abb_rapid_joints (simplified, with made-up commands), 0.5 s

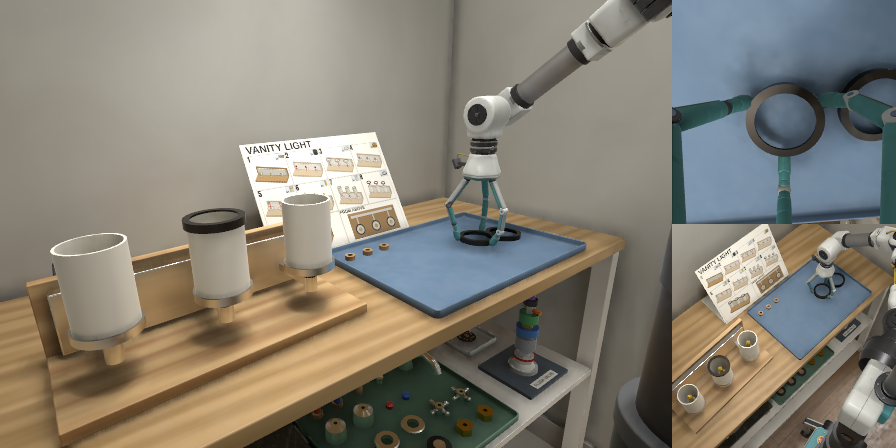R joints 74 73 -113 68 -79 52 -49, 442 -574 30, 0 0 -100, -75 -66 0, 81, tips 0 -45 199, 42 24 199, -41 24 199. Torso joints 518. Base. Camera 36 349 369, 66 -69 -30, -73 -68 -3
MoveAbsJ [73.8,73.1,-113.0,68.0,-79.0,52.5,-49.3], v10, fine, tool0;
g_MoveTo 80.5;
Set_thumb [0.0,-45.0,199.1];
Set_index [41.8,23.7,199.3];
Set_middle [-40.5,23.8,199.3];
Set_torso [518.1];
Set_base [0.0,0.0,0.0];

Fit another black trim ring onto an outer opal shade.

MoveAbsJ [86.9,76.8,-111.3,85.7,-89.2,65.5,-34.2], v300, fine, tool0;
g_MoveTo 65.9;
Set_thumb [0.0,-32.0,197.6];
Set_index [23.9,13.2,196.5];
Set_middle [-21.8,12.7,196.5];
Set_base [0.0,0.1,0.0];
